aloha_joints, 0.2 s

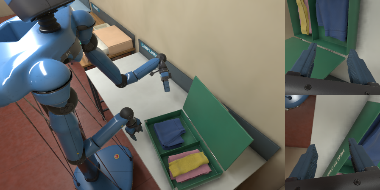R joints -38 -14 124 -4 -99 72, 328 -44 138, 20 7 -98, 55 81 17, 60. L joints 23 19 94 47 -113 1, 538 248 236, 16 -67 -73, -3 73 -68, 59. Torso joints 778. Base. Camera 397 -679 1111, -3 71 -70, 100 0 -4
[0.406, 0.328, 1.639, 0.826, -1.968, 0.022, 0.63, -0.658, -0.250, 2.173, -0.071, -1.723, 1.249, 0.63, 0.778, 0.000, 0.000, 0.000]

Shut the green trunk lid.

[0.422, 0.365, 1.590, 0.864, -1.959, 0.172, 0.63, -0.658, -0.250, 2.173, -0.071, -1.723, 1.249, 0.63, 0.778, 0.000, 0.000, 0.000]
